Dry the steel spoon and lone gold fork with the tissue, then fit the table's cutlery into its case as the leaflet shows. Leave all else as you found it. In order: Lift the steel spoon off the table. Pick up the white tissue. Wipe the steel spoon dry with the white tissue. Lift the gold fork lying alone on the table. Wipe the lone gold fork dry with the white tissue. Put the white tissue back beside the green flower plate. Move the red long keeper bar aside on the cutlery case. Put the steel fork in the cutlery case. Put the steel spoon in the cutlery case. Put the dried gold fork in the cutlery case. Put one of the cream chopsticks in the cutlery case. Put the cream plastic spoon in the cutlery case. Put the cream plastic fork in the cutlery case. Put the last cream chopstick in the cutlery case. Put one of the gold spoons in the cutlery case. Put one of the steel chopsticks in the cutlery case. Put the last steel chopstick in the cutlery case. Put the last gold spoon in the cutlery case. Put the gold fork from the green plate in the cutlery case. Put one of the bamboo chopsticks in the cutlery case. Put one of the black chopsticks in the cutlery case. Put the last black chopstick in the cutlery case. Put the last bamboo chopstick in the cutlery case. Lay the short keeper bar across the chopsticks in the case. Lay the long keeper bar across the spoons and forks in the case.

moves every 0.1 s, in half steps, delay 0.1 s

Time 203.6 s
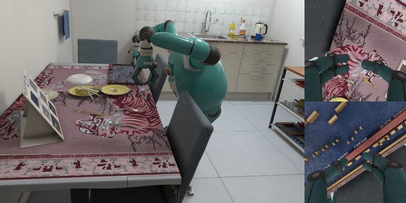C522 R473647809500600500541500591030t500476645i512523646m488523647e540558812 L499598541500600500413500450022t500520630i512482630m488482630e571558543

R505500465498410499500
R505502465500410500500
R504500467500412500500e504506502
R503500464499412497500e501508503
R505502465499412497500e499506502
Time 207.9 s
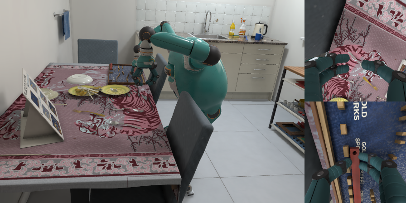C522 R478663786500600500401500487012t500485645i512514646m488514646e531560812 L499598541500600500413500450022t500520630i512482630m488482630e570559543

R498484499e512502503
R500478500
R500468500
R500460500
R500456500
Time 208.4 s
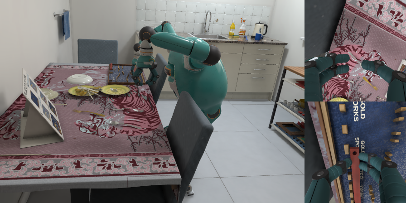C522 R478657786500600500401500487012t500485645i512514646m488514646e536560812 L499598541500600500413500450022t500520630i512482630m488482630e571558543

R499458502
R500472500
R500490500
hold
hold
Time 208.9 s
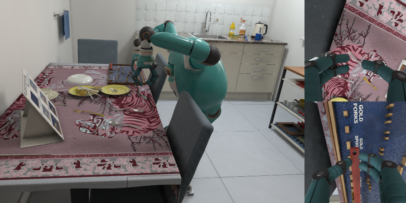C522 R478650786500600500401500487012t500485645i512514646m488514646e539559812 L499598541500600500413500450022t500520630i512482630m488482630e571558543

hold
R480500486502500501500
R454498470
R423500448
R399500433502500501500
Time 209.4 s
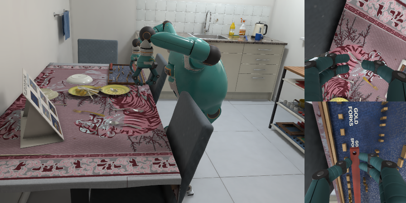C522 R471650782500600500401500487012t500485645i512514646m488514646e528561811 L499598541500600500413500450022t500520630i512482630m488482630e571558543

R388504423
R386508423501502503500e380530455
R390514424503502504500e385528444
R392516428e393530437
R406516436e412526437
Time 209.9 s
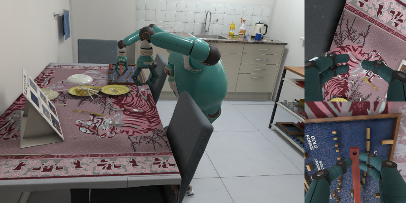C522 R442652763499600502401500487012t500485645i512514646m488514646e497569799 L499598541500600500413500450022t500520630i512482630m488482630e571558543

R424514449
R450510466
R470506479
R486502491
Rt500528484i500477489
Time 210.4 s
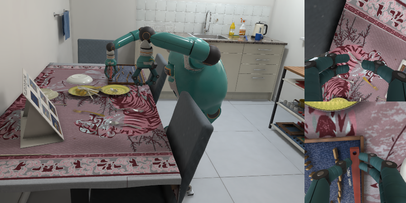C522 R426654752499600503401499487012t500485645i512514646m488514646e486573789 L499599541500600500413500450022t500520630i512482630m488482630e571558542

R500500500502500501500
hold
hold
R499504502
R498508504
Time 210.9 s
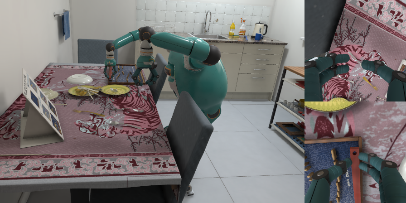C522 R426655752499600503401499487012t500485645i512514646m488514646e486573789 L499598541500600500413500450022t500520630i512482630m488482630e571558543

R498512504
R499510502
R500510500502500501500
R499512502
R500512500
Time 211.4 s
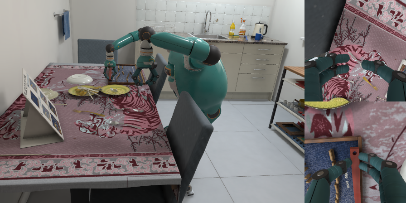C522 R425657753498600504401499487012t500485645i512514646m488514646e485575789 L499598541500600500413500450022t500520630i512482630m488482630e571558543

R500512500
R500510500
R501510503
R500500500
hold
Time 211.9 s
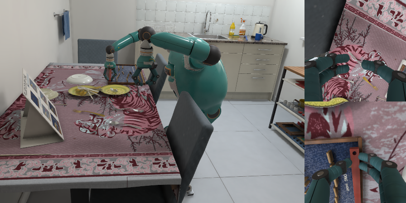C522 R425659753498600504401498487012t500485645i512514645m488514646e485575788 L499598541500600500413500450022t500520630i512482630m488482630e571558543

R500500500
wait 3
Rt500518492i500486494m500485494
Rt500503499i500497499m500497499
Rt500499500i500501500m500501500
R499500502t500498500i500502500m500502500
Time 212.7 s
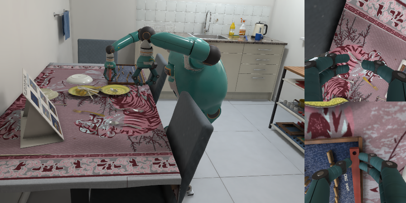C522 R425659753498600504401499487014t500484645i512514646m488515647e485575788 L499598541500600500413500450022t500520630i512482630m488482630e571558543

Rt500497500i500504500m500504500
Rt500496500i500505500m500506500
Rt500494500i500507501
Rt500496500i500505501
hold
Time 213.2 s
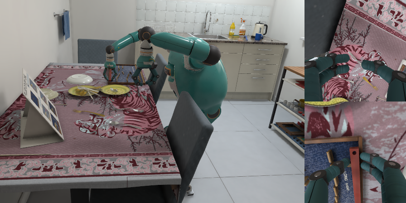C522 R425659753498600504401499487026t500478645i512520646m488521647e485575788 L499598541500600500413500450022t500520630i512482630m488482630e571558543

hold
R501498498
R500490500
R500478500
R500468500
R500460500
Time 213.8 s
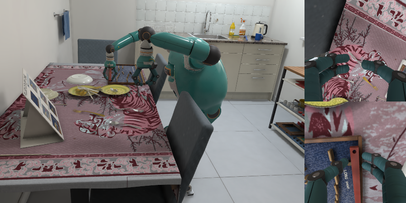C522 R425656753498600504401499487028t500477645i512522647m488522647e486574789 L499598541500600500413500450022t500520630i512482630m488482630e571558543

R498456499
R498460499
R500480500
hold
R500500500
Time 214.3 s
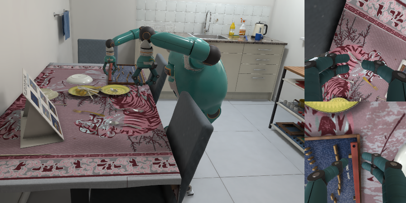C522 R425648753498600504401499487028t500477645i512522647m488522647e487571790 L499598541500600500413500450022t500520630i512482630m488482630e571558543

hold
Rt500498501i500501501m500502501
Rt500488504i500512503m500512503
Rt500472505i500530504m500530504
Rt500457501i500539501m500542501
Rt500460497i500538498m500541497
Ri500528495m500528495
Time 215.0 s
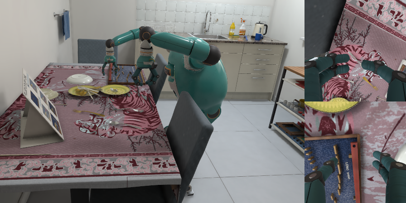C522 R425648753498600504401499487104t500438649i512558650m488560650e487571790 L499598541500600500413500450022t500520630i512482630m488482630e571558543

Rt500486496
hold
hold
Rt500499500i500501500
R503500493500502500500t500507500i500493500m500493500
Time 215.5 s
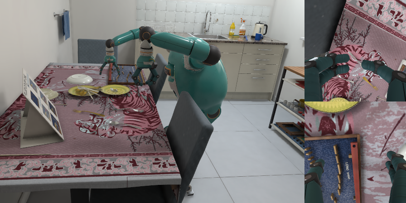C522 R425648753498600504401499487126t500425645i512574646m488574646e487571790 L499598541500600500413500450022t500520630i512482630m488482630e571558543

R509498471499510502500t500513500i500487500m500488500
R519496440497520501500m500488500
R534494403498534499500t500509500i500489500m500489500
R544494377499544497500t500507500i500488500m500489500e466490455
R546494367499548497500t500506500i500488500m500488500
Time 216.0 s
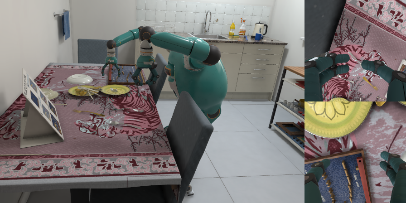C522 R432647734499600504401499511101t500440646i512557647m488558647e482570784 L499598541500600500413500450022t500520630i512482630m488482630e571558543

R547496365496548498500t500506500i500488500m500489500
R549500366496548498500t500506500i500488496m500489498
R547498365498548499500t500507500i500488492m500488493e457502418
R548498364499550497500t500508499i500487486m500488488e458498405
R550500364497550496500t500509498i500488487m500488486e464500402
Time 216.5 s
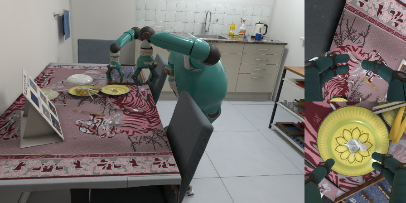C522 R445646698502600503415500552072t500449646i512537639m488538641e471570763 L499599541500600500413500450022t500520630i512482630m488482630e570558543

R550498364497550496500t500509495i500489492m500489490e470500393
R549500366499548497500t500509491i500490496m500489494
R549502366501548498500t500510488i500490499m500490498
R549506366499550497500t500512488i500488499m500487499
R548514368499550497500t500510492i500495500m500495500
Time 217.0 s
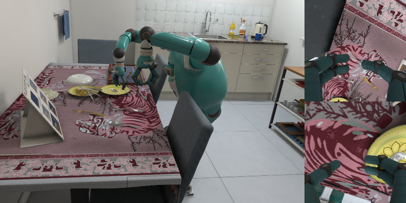C522 R458646662504600502446501584040t500465633i512521631m488523631e465572733 L499598541500600500413500450022t500520630i512482630m488482630e571558543

R547524370500548496500t500508496i500495500m500495500
R548536374502544496500t500506499m500497500e524526377
R542544387501540498500t500505500
R534542408500534500500t500508500
R525538432500526500500i500499500
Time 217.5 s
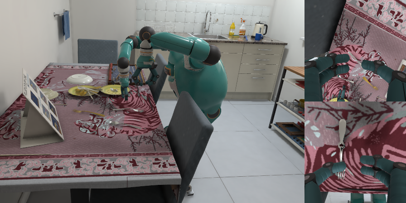C522 R469656631507600501483500598024t500476630i512517631m488517630e472580702 L499599541500600500413500450022t500520630i512482630m488482630e571558542

R517524455500516500500t500506500
R510514474498510499500t500502500
Rt500502499i500498499m500497499
R501502498t500501500i500499500m500499500
Rt500502499i500498499
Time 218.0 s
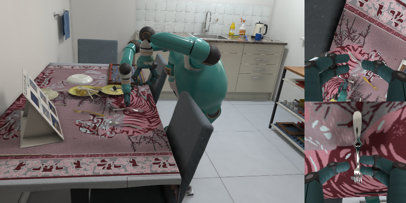C522 R471659624507600500491501600017t500482629i512515630m488515630e475583696 L499598541500600500413500450022t500520630i512482630m488482630e571558543

Rt500502500i500501500
R499502502
R499506502m500501500
R499510502
R499510502497500501500
R499510502
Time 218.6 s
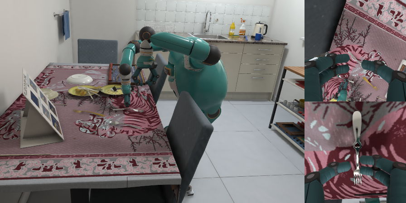C522 R471661624507600499491502600016t500483629i512516630m488516630e474584696 L499598541500600500413500450022t500520630i512482630m488482630e571558543

R499510502498502499500
R501512503498502499500
R500512504
R498510504497500501500
R499510502496500500500
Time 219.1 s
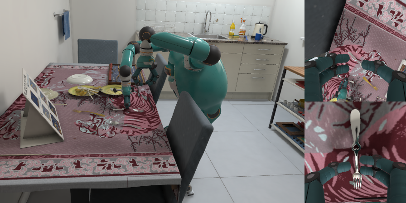C522 R471664625507600498492503600016t500483629i512516630m488516630e474585697 L499598541500600500413500450022t500520630i512482630m488482630e571558542

R499510502
R499510502498502499500
R500510500
R500510500
R500510500
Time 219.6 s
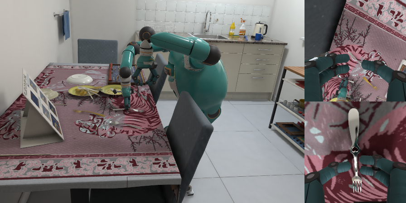C522 R471667625508600495493505600016t500483629i512516630m488516630e473587699 L499598541500600500413500450022t500520630i512482630m488482630e571558543

R500510500
R502510501
R502510501
R500510500
R500500500i500500501
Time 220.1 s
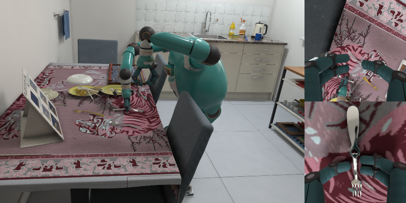C522 R471669625507600495493505600016t500483629i512516629m488516630e474589699 L499598541500600500413500450022t500520630i512482630m488482630e571558543

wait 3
Ri500500501
hold
hold
R500496500
R500490500t500502500i500498500m500498500
Rt500505500i500495500m500495500
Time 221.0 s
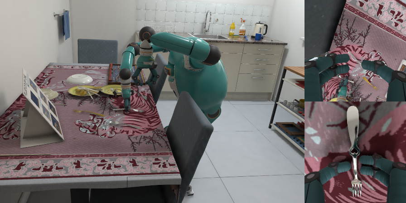C522 R471668626507600495493505600016t500483629i512516631m488516630e473588699 L499598541500600500413500450022t500520630i512482630m488482630e571558543

hold
Rt500504500i500495500m500495500
Rt500503500i500495500m500495500
Rt500503500i500495500m500495500
Rt500503500i500495500m500495500
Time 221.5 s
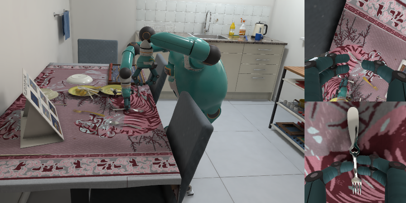C522 R471667626507600495493505600004t500489629i512510631m488510630e473588699 L499598541500600500413500450022t500520630i512482630m488482630e571558543

Rt500499500i500500499m500498500
Rt500501499i500498498m500499499
Rt500502497i500497497m500498498
R500500500t500503498i500497499
R500498500
R498494499
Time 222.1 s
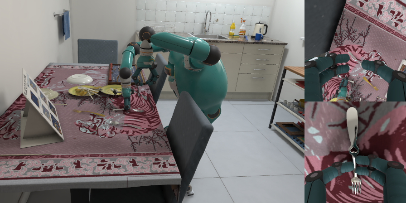C522 R471667626507600495493505600001t500490628i512508630m488507630e473588699 L499598541500600500413500450022t500520630i512482630m488482630e571558542

R498488499
R500482500t500502499i500498499
R500472500
R500464500
R500458500
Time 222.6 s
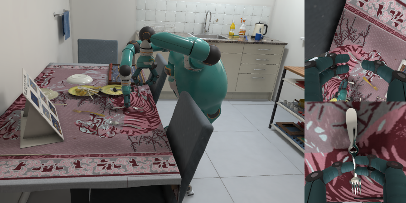C522 R471661625507600495493505600000t500490629i512507630m488507630e473584700 L499598541500600500413500450022t500520630i512482630m488482630e571558543

R500456500
R500468500
hold
hold
hold
